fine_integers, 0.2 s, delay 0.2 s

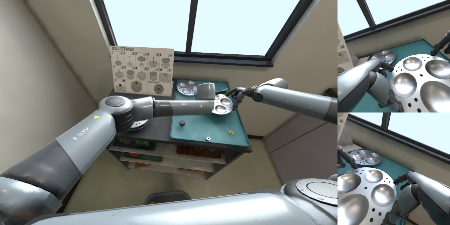R 581 -428 61, 2 30 -95, 99 -14 -2, 63, tips 14 -8 123, 28 100 125, 6 44 69, -13 41 61. L 588 -265 56, 0 -31 -95, -100 -8 2, 67, tips 13 11 122, 29 -101 124, 6 -44 70, -13 -41 62. Base. Head -5 50. Camera 127 -8 545, 64 -6 -77, -9 -100 0
58144,-42821,6141,-21963,-19099,-3134,6338,1366,-792,12313,2846,10015,12496,560,4376,6852,-1333,4148,6139,58808,-26466,5581,21299,-19562,3166,6685,1257,1116,12200,2854,-10086,12449,560,-4352,6970,-1330,-4124,6156,0,0,0,-905,8724

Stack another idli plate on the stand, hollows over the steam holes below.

58114,-36818,11270,-21216,-19740,-3079,4831,1653,-330,12458,2759,9432,12627,560,4376,6841,-1319,4101,6170,57734,-21113,10837,21813,-19043,3324,5199,1623,583,12402,2772,-9545,12575,560,-4352,6959,-1318,-4127,6146,0,0,0,-911,8727
